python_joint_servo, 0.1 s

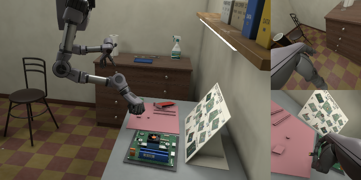R joints -21 11 99 -24 -48 46, 360 -400 73, 3 -14 -99, 87 -49 10, 1, tips 15 33 108, 22 55 110, 5 44 67, -12 42 59, -27 39 54. L joints -29 -2 123 -27 -100 139, 219 359 139, 39 2 -92, 69 -67 27, 96, tips 15 12 123, 26 -105 124, 5 -106 125, -16 -106 122, -40 -102 103. Torso joints 618. Base. Camera 193 -1576 713, 12 92 -38, 99 -11 4
right.servo_j([-0.358, 0.188, 1.733, -0.427, -0.838, 0.799])
right.gripper.move(0.001)
right.move_thumb(0.015, 0.033, 0.108)
right.move_index(0.022, 0.055, 0.110)
right.move_middle(0.005, 0.044, 0.067)
right.move_ring(-0.012, 0.042, 0.059)
right.move_little(-0.027, 0.039, 0.054)
left.servo_j([-0.507, -0.031, 2.150, -0.472, -1.737, 2.434])
left.gripper.move(0.096)
left.move_thumb(0.015, 0.012, 0.123)
left.move_index(0.026, -0.105, 0.124)
left.move_middle(0.005, -0.106, 0.125)
left.move_ring(-0.016, -0.106, 0.122)
left.move_little(-0.040, -0.102, 0.103)
torso.move(0.618)
base.move(0.000, 0.000, 0.000)

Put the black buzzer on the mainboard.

right.servo_j([-0.309, 0.247, 1.642, -0.645, -0.935, 0.824])
right.gripper.move(0.000)
right.move_thumb(0.016, 0.038, 0.106)
right.move_index(0.022, 0.050, 0.108)
right.move_ring(-0.012, 0.041, 0.059)
right.move_little(-0.027, 0.039, 0.053)
left.servo_j([-0.507, -0.032, 2.149, -0.473, -1.737, 2.434])
